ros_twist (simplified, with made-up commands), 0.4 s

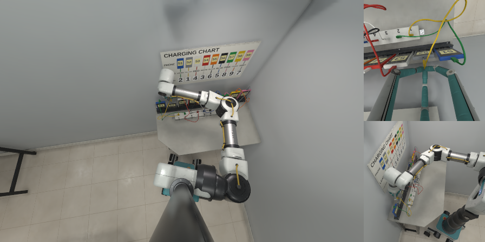R 554 200 180, 16 3 -99, 30 95 8, 0, tips 0 -6 200, 6 4 201, -2 3 200. Base. Camera 39 9 1078, 35 7 -93, 20 -98 0

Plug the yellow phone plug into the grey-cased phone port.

twist: {linear: {x: -0.016, y: -0.006, z: 0.003}, angular: {x: -0.02, y: 0.12, z: 0.00}}
gripper: {position: 0.008}
thumb: {thumb_x: 0.000, thumb_y: 0.000, thumb_z: 0.000}
index: {index_x: 0.000, index_y: 0.000, index_z: 0.000}
middle: {middle_x: 0.000, middle_y: 0.000, middle_z: 0.000}
cmd_vel: {linear: {x: 0.000, y: 0.000}, angular: {z: 0.000}}
